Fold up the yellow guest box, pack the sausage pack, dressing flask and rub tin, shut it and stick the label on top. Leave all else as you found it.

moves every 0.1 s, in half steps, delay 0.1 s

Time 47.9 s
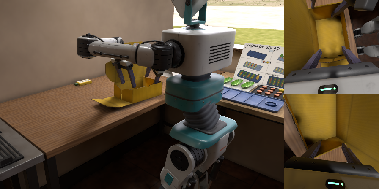C521 R512622628480585549457447573090e580536638 L483617593526593525570500428096e443546506

L515578519
L504582506
L498566502
L498546502
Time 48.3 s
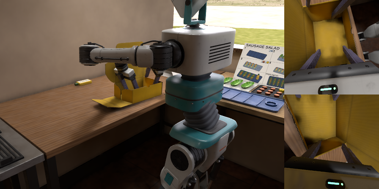C521 R512622628480585549457447573090e580536638 L486633596529592528570500428096e444555507

L494536500
L492534497
R510532503491502491500 L492536497
hold
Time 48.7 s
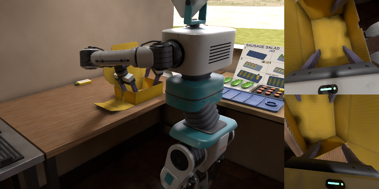C521 R512622627480585549457448573090e580536638 L486636596530591529570500428096e444557507

hold
hold
hold
hold
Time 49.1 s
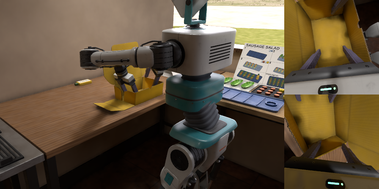C521 R512622627480585549457447573091e580536638 L486636596530591529570500428096e444557507

hold
R506522504492504501500 L492536497
R500514506495506512500
R495504508499506516500
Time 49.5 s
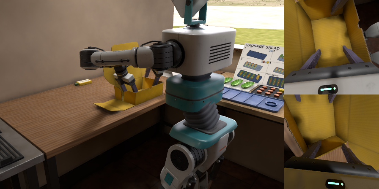C521 R512622627478584549458446574090e581536638 L486636596530591529570500428096e444557507

R493496512501506518500
R489500515505500520500
R489508517511492517500
R497510516512484505500 L490536495
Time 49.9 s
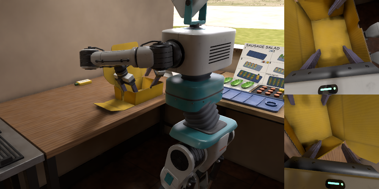C521 R510621629467579551469439573088e585539639 L486636596530591529570500428096e444557507

R505506514511480491500 L488538493
R509506515511482487500 L487538491
R513504515509488489500 L485538489
R517504519507492490500 L483540487
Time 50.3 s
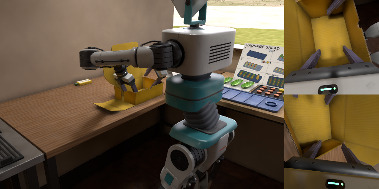C521 R510622630460575552459434564088e588539640 L486636596531590530570500428096e444557506

R518504521507496490500
L481542485
R516506521507502488500
R516516521505504482500 L481542483493498508500
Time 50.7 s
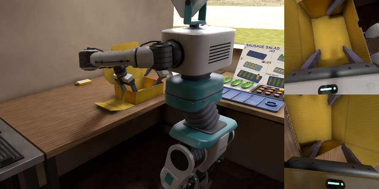C521 R510622630458575550456434561089e590538640 L486636596532589531569500428096e443558505

R517526519504506478500 L481540485
R517534517504508476500e461496491
R515542513504508476500 L485540487
R515548511500506478500 L485538489
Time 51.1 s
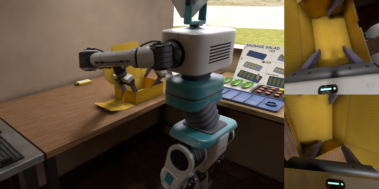C521 R510622630465578552454437563086e584537639 L486636596532589532570500428096e443558505

R515554509494504479500 L487538489
hold
hold
R511550511
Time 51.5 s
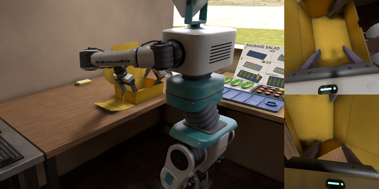C521 R510623630469577555454437562091e581537638 L486636596532590531570500429096e444558506

R511550511487500483500
R511550511487500483507
hold
hold
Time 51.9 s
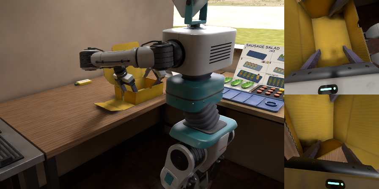C521 R510623630469577555454437562091e581537638 L486636596532590531570500429096e444558506

R511548511
hold
R511538511487500489500
R513522511488500495500
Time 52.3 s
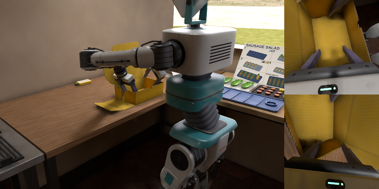C521 R510623630469577555454437562091e581538638 L485636596532590531570500429096e444558506

R513508513490500501500 L487536489
R511496511494502506500
R511492511498504504500
R507492511502502498500
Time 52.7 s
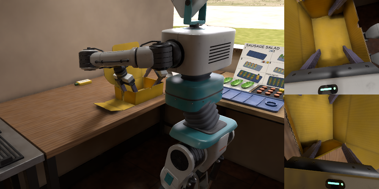C521 R511623630462578550457437565090e589538640 L486636596531590531570500429096e443557505

hold
hold
R505498510
R505508508503504492500
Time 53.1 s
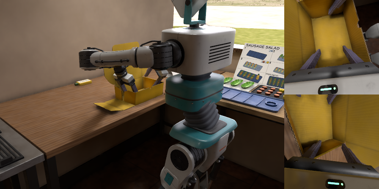C521 R511622630462578550458437566090e589538640 L486636596531590531570500429096e443557505

R506518506501508490500
R506528504499512490500
R506536500497514492500 L489532491
R506536500 L501504492494494506500
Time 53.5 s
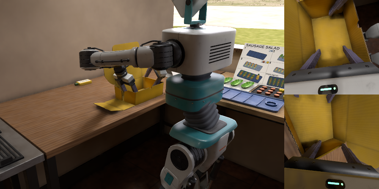C521 R511623630467578552461438568090e586538640 L486636596531590531570500429096e444557506

L511470493494490506500
L514430499498492504500
R508532503491502491500 L502406500500496504492e494444496
L481416483491500507500e497438490
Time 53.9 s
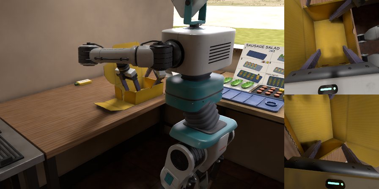C521 R511623630468577555463436568091e583540639 L487623594527591531574501433096e443549505

Re498498500 L461434461485500511500
L444460446479500516500
L440482441477500518500
L461500463485500513500
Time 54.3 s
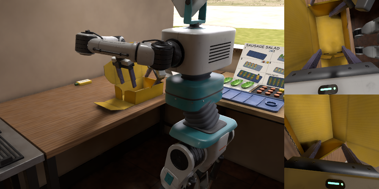C521 R511624630468577555463436568091e582539639 L478613585517596520574501433088e442540502

L485502489
L496504502
hold
hold
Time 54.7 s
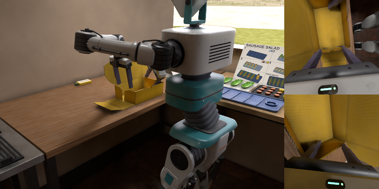C521 R511624630468577555463436567091e582539639 L475612582514598516574501433088e442538500

hold
hold
hold
L500504504
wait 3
R504498494477506484505
R501466486466510477500 L494502500
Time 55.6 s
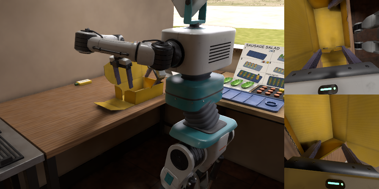C521 R511623630469578555463437568092e582539639 L475613582514598516574501433088e442538501

R500448478461504479500 L472498470
R500448470463494485500 L448494438500500498500
R502468472465488489500 L435498425
R499486480468484494500 L433506427
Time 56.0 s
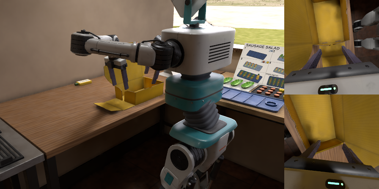C521 R512613624481594528455466583096e589531639 L466612571514598516574500433088e440539487

R497496484468480496500 L433512429500502498500
R495500482468480498500 L431514429
R488510479472480504500 L429516431500500500500
R482524477473478508500 L433522435500500500500
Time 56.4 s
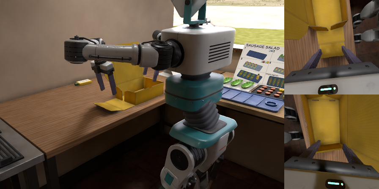C521 R511613621480598505444484581096e594534640 L452614558516597517573500432088e439542473

R478530476471478510500 L446544446
R478530476471478510500 L461566461500500500500
R478528476473478510500 L479578480
R482534479475482510500 L492578495500500500500e498518506
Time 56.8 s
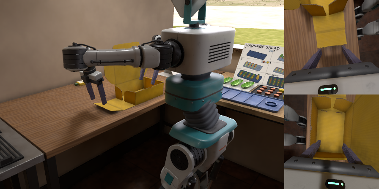C521 R506619616475595481431496573096e596542642 L442625547516597517573500432088e441546462

R487562487483490507500 L500558500
R496588498494496504500e492544497 L500534500
R500574498e492528497 L500514500e498504500
R502546500
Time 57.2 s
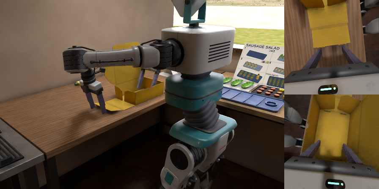C521 R504634613473591470426500568096e594553641 L442636547516597517573500432088e441549464

R504532504
R506532506
R506536506
hold
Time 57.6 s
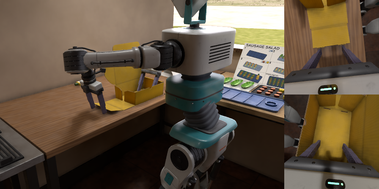C521 R504636613471591469426500568096e595554641 L442636547516597518573500432088e441549464

L498504504
hold
L500502504
L507498515
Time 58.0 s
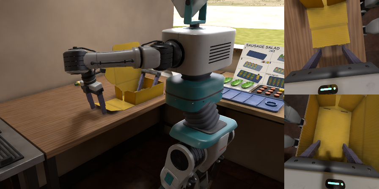C521 R504636613471590469426500568096e595554641 L442636547516597518573500432088e441550464

L514492527500500498500
L516476529504500496500
L522458534509500493500
R506536504 L529454542511500491500
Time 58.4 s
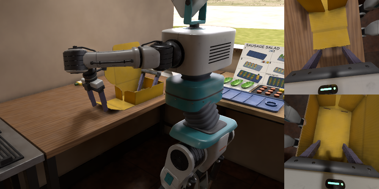C521 R504636613471591469427500568096e595554641 L444632549517597519573500432088e440549465

L535462545511500491500
L539470545511500491500
L537484543509500491500
L529530536
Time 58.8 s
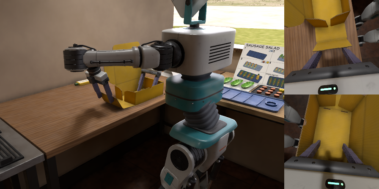C521 R504636614471590469427500568096e595554641 L453623559524593527573501432088e440548468

L520570530502500496500e496520530
L513550519500496496500
L505500510498492498500
L509460515496486496500
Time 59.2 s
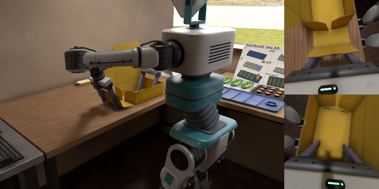C521 R504636614471591469427500568096e595554641 L456632563526593528575499433088e439551472

L518444525494480494500
L531440540494476494500
L538446553494474494500
L544462561494470494500
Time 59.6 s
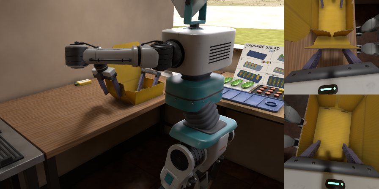C521 R504636614471591469427500568096e595554641 L462618569525593528584493447088e439546477

L545476564494468494500e502478560
L544488559498472498500e504480556
L538496553502476506500e506478551
L536500551501482512500e510478559
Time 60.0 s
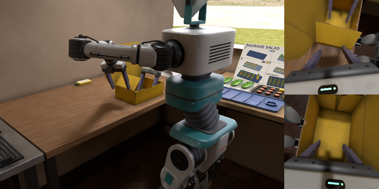C521 R504636614471591469427500568096e595554641 L472615581520593530593492465087e440541489

L533506545499486520500
L525520536500488528500
L507528519497492536500
L495528510495492538500
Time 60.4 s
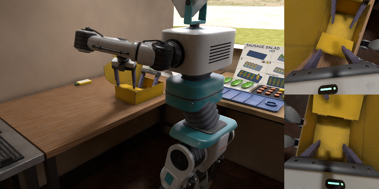C521 R504636614471591469427500568096e595554641 L477615587499596530595510472087e443535503

L489536511497492540500
L483544515501492540500
L477552516503492542500
R496508506498500500500 L493508508498500498500
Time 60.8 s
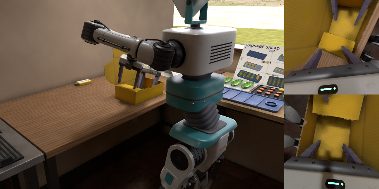C521 R504636614471591469427500568096e594555641 L478613587475593527591532473086e449529514

hold
R496508506
L498502500
R502508498
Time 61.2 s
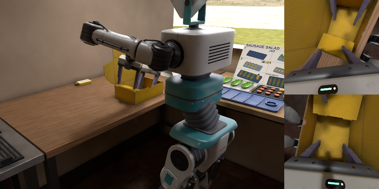C521 R503636615471590468427500568096e595555642 L477614588483595526593524472087e447531511

hold
R504512500 L498504502502500498500
R506526502500500498500 L494504502505500486500
R508538505 L492504501506502474500
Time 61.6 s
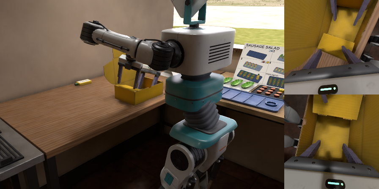C521 R503636615470590468427500568096e595555641 L477614588484595527593524473087e447530510

R508540505 L490506501506502470500
L490508503506504468500
L488508501502504470500
L486506497500506476500
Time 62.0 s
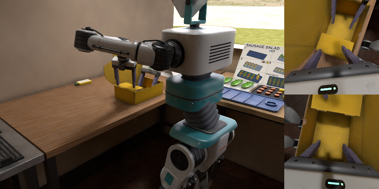C521 R503636615470590468427500568096e595555641 L476614587506595532596503471088e442536500

L485504491497508482500
L483502489497508486500
L486504493499504492500
hold
